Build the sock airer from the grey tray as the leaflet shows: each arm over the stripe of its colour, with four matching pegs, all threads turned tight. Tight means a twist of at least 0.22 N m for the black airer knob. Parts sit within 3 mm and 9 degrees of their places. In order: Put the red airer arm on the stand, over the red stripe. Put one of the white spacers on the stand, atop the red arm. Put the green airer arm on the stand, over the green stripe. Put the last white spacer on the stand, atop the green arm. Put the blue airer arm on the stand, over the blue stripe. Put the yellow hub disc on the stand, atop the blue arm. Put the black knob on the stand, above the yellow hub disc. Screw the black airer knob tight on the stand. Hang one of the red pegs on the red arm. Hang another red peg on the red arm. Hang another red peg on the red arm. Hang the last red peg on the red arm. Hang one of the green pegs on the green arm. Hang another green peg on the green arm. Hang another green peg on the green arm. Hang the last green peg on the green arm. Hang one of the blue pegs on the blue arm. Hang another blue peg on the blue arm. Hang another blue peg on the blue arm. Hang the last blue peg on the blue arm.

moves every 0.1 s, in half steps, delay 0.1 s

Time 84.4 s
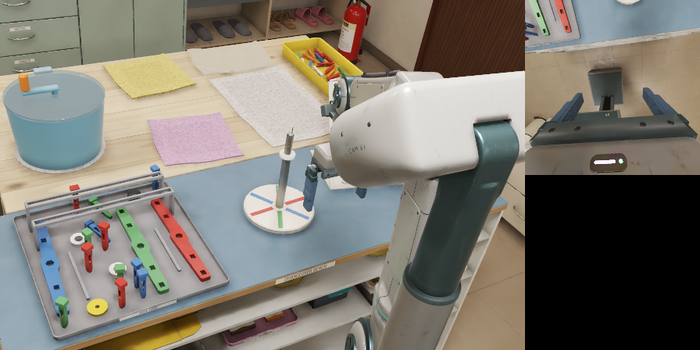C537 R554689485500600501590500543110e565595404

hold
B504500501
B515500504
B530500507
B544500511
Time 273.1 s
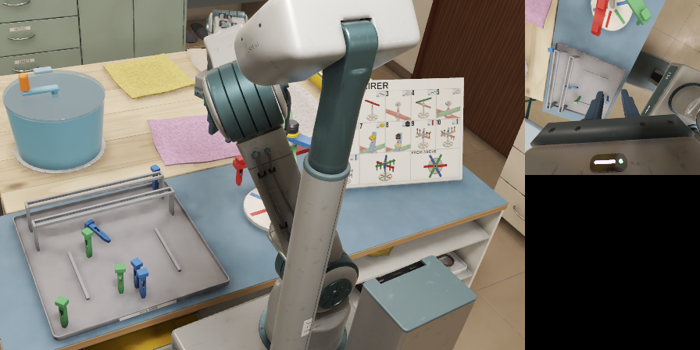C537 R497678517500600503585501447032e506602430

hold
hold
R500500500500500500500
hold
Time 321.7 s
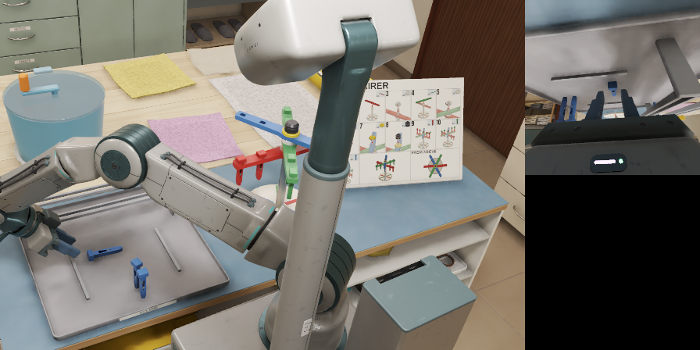C537 R420759510558576531453500588031e458665477

R525536512
R523532514502500499500
R521528510
R515520509
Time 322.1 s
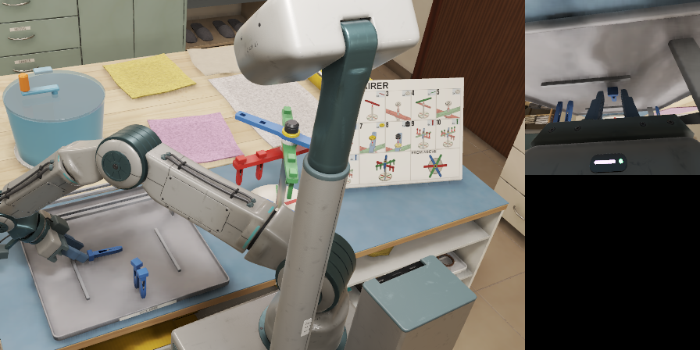C537 R425766512559575531453500588031e458667479

R509510506
hold
hold
hold
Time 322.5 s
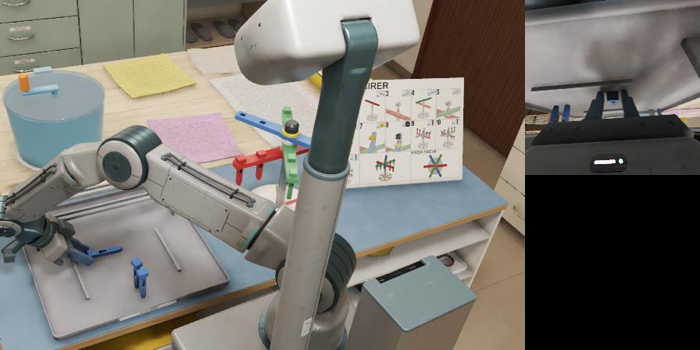C537 R426768513559575532453500588031e458668479

hold
R500500500500500500469
hold
hold
hold
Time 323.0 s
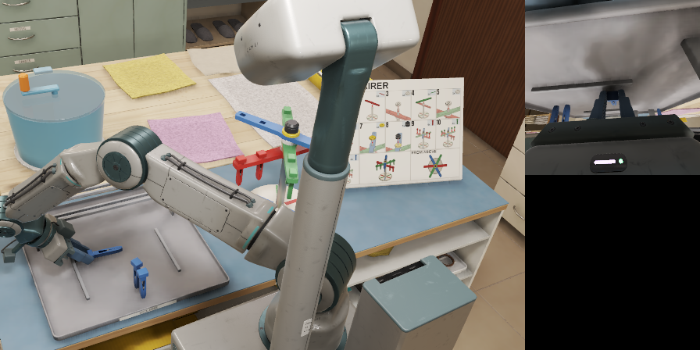C537 R426768513559575532453500588021e458668479

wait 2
R503488501
R503474501
R506468501498504504500
R510468501497512507500
R522466505494524513500
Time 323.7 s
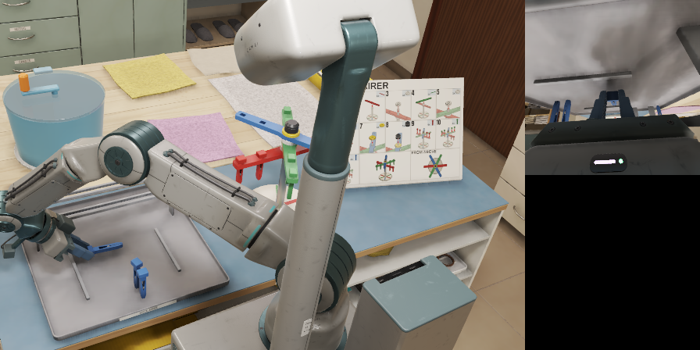C537 R427764513558576530454500589021e460662480

R533456507492536520500
R547446517491548527500
R557438525494554530500e588408555
R567430537497560535500e607396550
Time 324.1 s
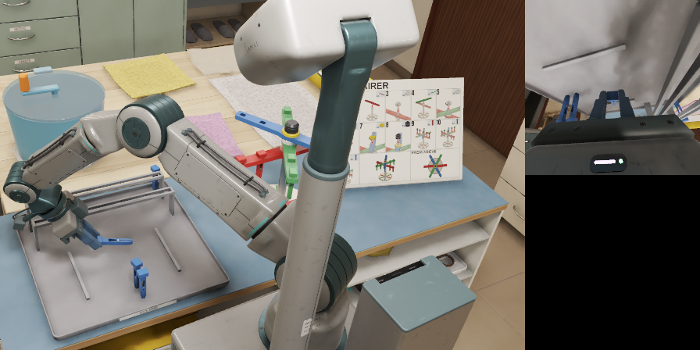C537 R434754516551585511480499598021e473646489

R575424549500564540500
R579420556505566544500
R579420556510564544500
R579420558515564541500
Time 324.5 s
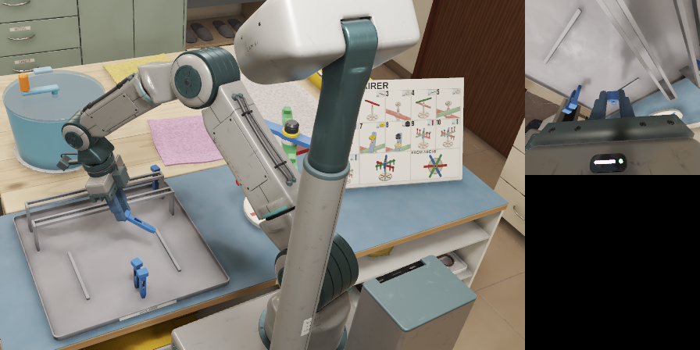C537 R450739526524597495526498597021e498624493

R579420563518564538500
R582418566524562537500
R584418570529562534500
R586416570532562531500
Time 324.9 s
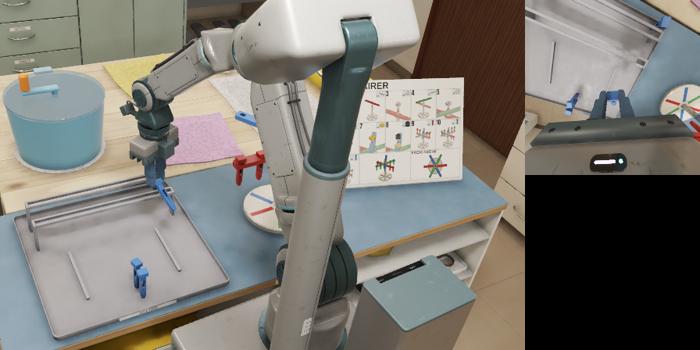C537 R464724537499600503562498579021e515611486

R589418573535564527500
R593420576538564521500
R593422576539564515500
R595424576539566513500
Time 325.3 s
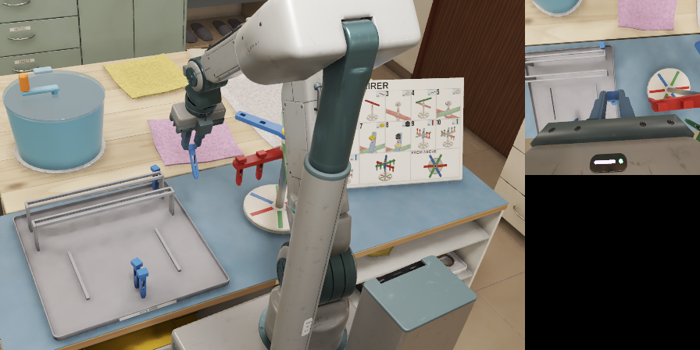C537 R485705554487593535593499537021e528600468

R600428576540568507500
R603434576539568501500
R600442573537568498500
R592456567530564495500
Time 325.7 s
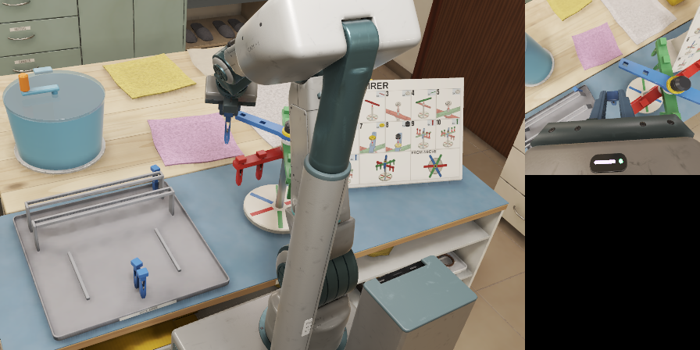C537 R505690569506580560600500491021e527599462

R579472556522556493500
R561490542514544493500
R542502528508532495500
R522504515503518498500
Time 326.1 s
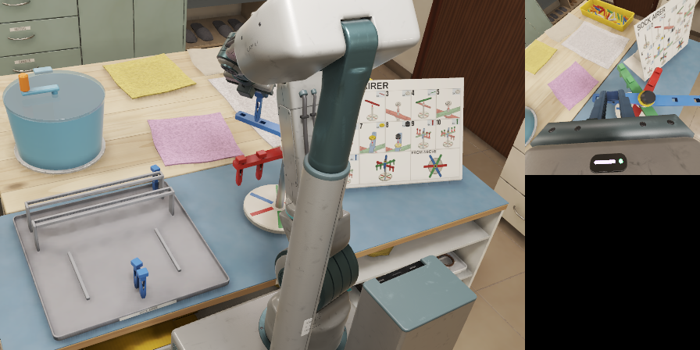C537 R519686579529571564591501458021e522601466

hold
R501500502
hold
hold
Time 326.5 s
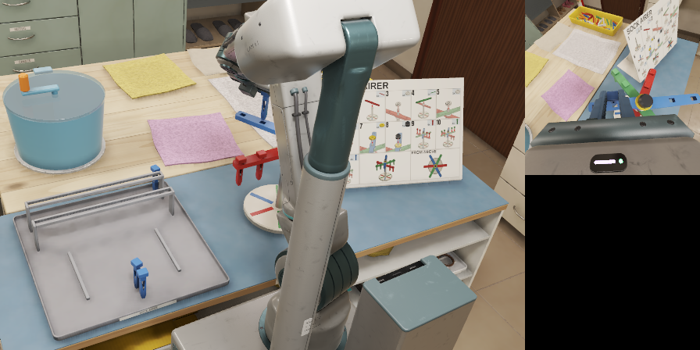C537 R522686581534570562587500451021e520602469

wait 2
R501506497500498500500
R499514496500496500500
R499516498
R500514500
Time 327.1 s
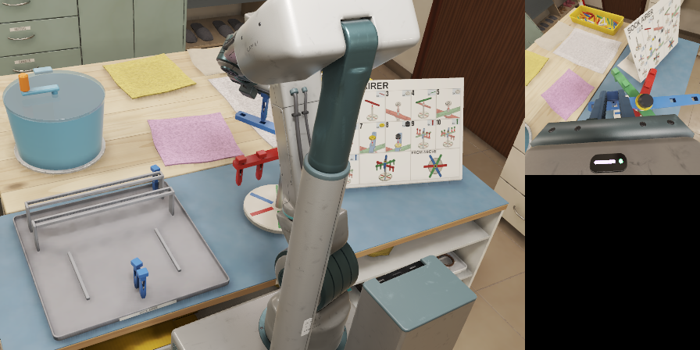C537 R522688580533570563588500453021e519602469

R498510501
hold
hold
hold
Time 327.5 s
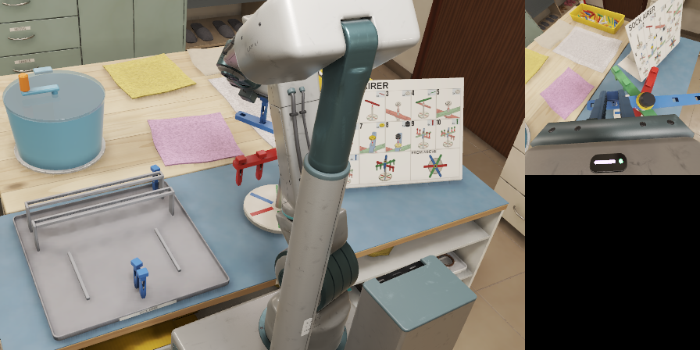C537 R522690580533570563588500453021e519602469

R500506500
R500516500
R500532500
R500546500
R501556502
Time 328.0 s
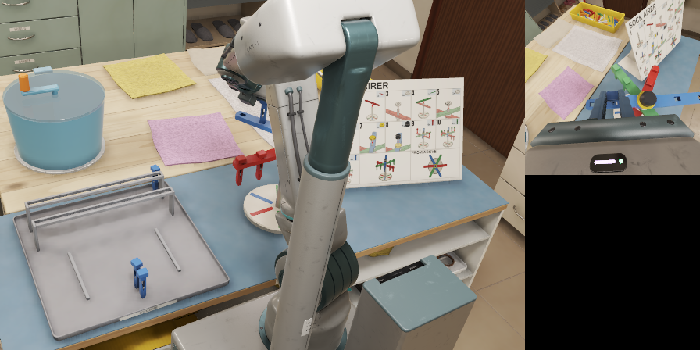C537 R522694580533570563588500453021e516604472

R501556502
R500546500
R500532500
R502516499
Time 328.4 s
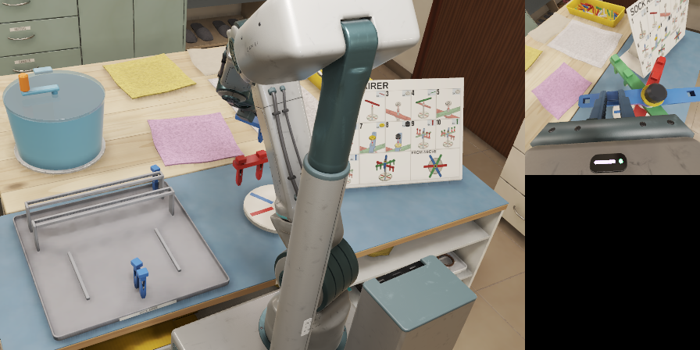C537 R522704580533570563588500453021e511607475

R502506499
R500504500500500500500
hold
hold
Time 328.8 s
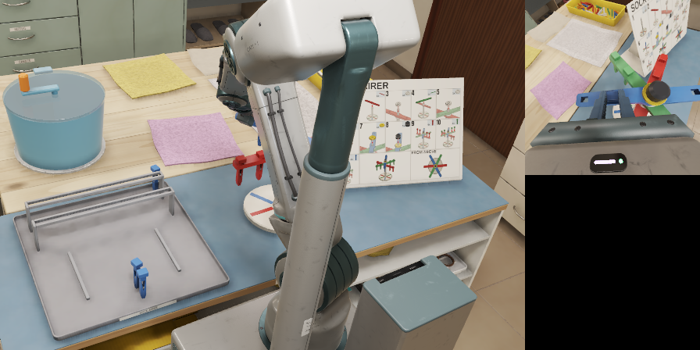C537 R522705580534570563588500453021e509608475

R500504500500500500511
hold
hold
hold
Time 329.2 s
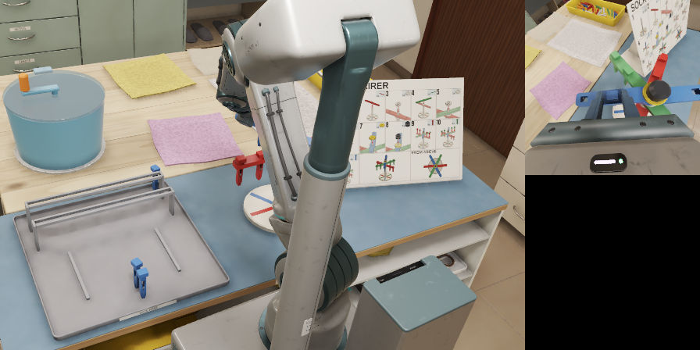C537 R522706580534570563588500453032e509608476

hold
hold
R492488488
R487478477
R484478472498500501500
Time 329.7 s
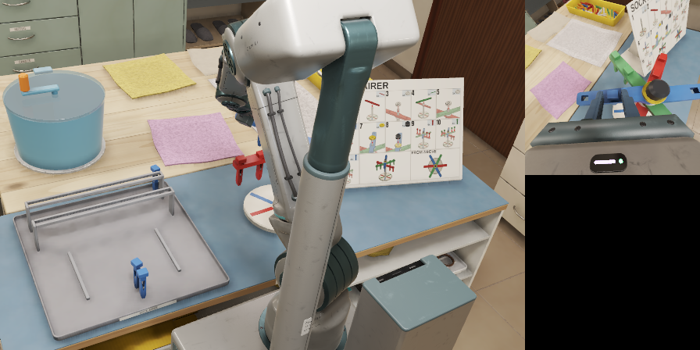C537 R521705579534570563588500453032e509608475

R484488475497498502495
R474500471492490503500
R463510458488480503500
R447522437483470507500
